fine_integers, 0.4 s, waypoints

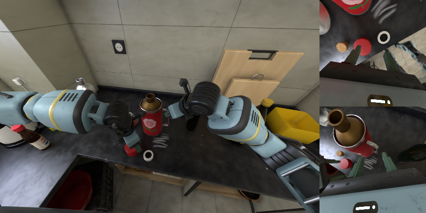R 527 -40 220, 52 31 -80, 51 -86 0, 53. L 428 127 111, 7 -10 -99, -79 -61 1, 66. Base. Head 3 43. Camera 192 4 567, 73 3 -68, 5 -100 0
52736,-3979,22020,-27303,-7397,-9092,5333,42820,12710,11114,27643,-13516,1675,6644,0,0,0,462,7521

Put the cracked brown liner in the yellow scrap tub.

56905,3314,26907,-24276,-9176,-11297,6133,44787,18728,18145,28471,-10503,3525,6643,-14,37,4,444,7513
